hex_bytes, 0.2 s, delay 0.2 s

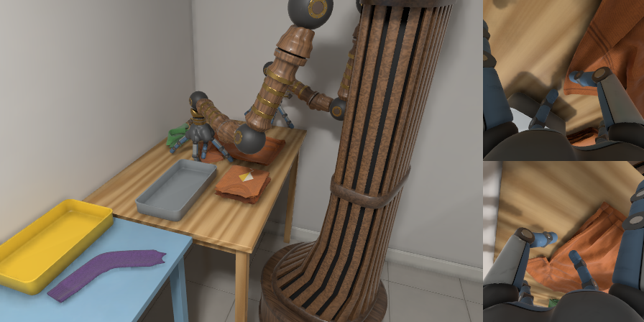R 155 697 1758, 0 100 0, -59 0 -80, 40, tips 0 -30 179, 145 0 159, 0 30 179, -144 0 159. L -176 761 1453, 0 100 1, 27 -1 96, 40, tips 0 30 179, 146 0 157, 0 -30 179, -146 0 157. Base. Camera 1580, 1 47 88, 100 -2 0

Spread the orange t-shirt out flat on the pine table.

90A85480F8077EC7B8CB1800800800800800800800800800800800800800800800800800800C8A800800800800800800800800800800800800800800800
